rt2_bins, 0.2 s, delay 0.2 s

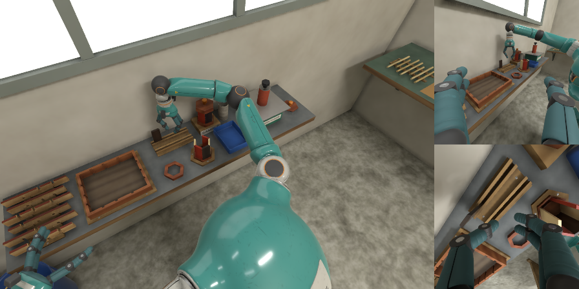R 592 -215 134, -3 0 -100, -90 -43 2, 26, tips 0 -22 145, 12 21 147, -12 21 146. L 421 333 251, 34 -94 -7, -94 -34 -4, 126, tips 0 75 145, 12 -74 147, -12 -74 147. Base. Camera -31 224 937, 39 -48 -78, -78 -63 0

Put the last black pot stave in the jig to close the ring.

0 147 138 126 128 127 75 202 128 128 128 128 128 128 128 128 128 128 128 128 128 128 128 0 128 128 128 128 128 128 128 128 128 128 128 128
